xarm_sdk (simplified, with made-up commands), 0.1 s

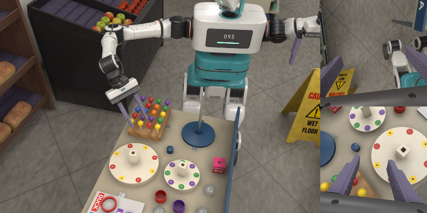R 532 -372 154, 28 44 -85, 56 -80 -22, 56. L 340 300 353, 0 0 -100, 0 -100 0, 128. Base. Camera 1371 -206 1027, -73 -7 -68, -9 100 0
right.set_servo_cartesian([532.3, -372.1, 154.1, -165.5, -28.0, 28.1])
right.set_gripper_position(370)
left.set_servo_cartesian([339.9, 299.7, 353.5, -180.0, 0.0, 0.1])
left.set_gripper_position(850)
base.move(0.0, 0.0, 0.0)

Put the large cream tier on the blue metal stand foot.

right.set_servo_cartesian([557.4, -362.2, 151.2, -166.9, -23.9, 20.2])
left.set_servo_cartesian([340.0, 299.7, 353.2, -180.0, 0.0, 0.1])
base.move(-0.1, 0.0, 0.0)
